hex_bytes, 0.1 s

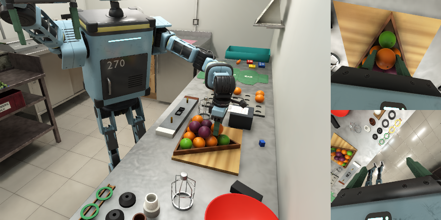R -273 92 544, 5 100 -7, -83 0 -56, 110. L 227 519 792, 0 100 1, -43 1 -90, 50. Base. Camera 608, 0 47 88, 100 0 0

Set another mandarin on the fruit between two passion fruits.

8008008008008008000008037FC820810817801666800800800
